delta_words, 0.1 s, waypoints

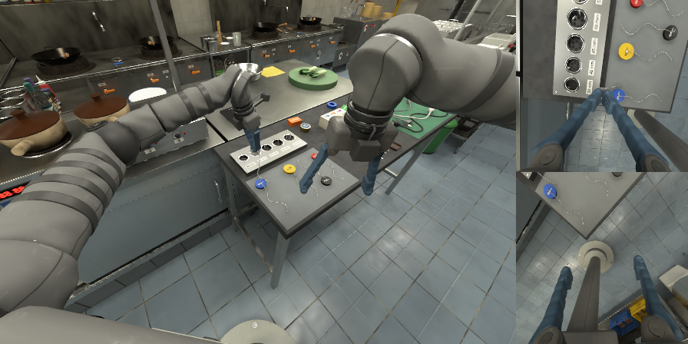R 171 332 277, 0 100 0, 100 0 -3, 124. L -10 460 580, 20 97 12, 55 -1 -84, 1. Camera 605, 0 72 70, 100 0 0

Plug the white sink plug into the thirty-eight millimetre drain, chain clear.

R right 0 L left 28 down 64 away 32 tipaway 0 close 1
